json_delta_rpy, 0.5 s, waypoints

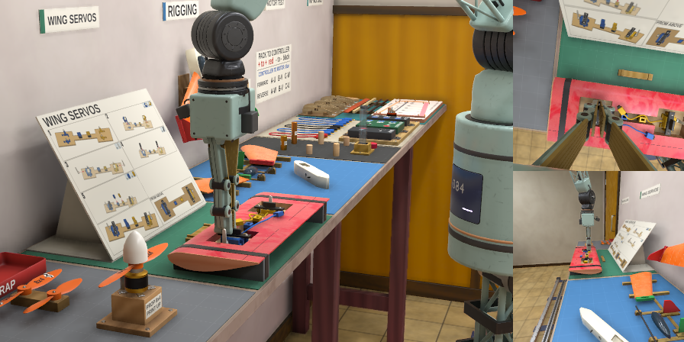R 771 195 68, -1 0 -100, -63 -78 0, 4. Base. Camera 1166 1566 504, -31 -92 -23, -95 32 0

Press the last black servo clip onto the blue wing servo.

{"arm": {"position": {"x": -0.2, "y": -0.4, "z": -5.5}, "rotation": {"roll": -0.4, "pitch": -0.4, "yaw": 0.0}, "grip": 0.00}}
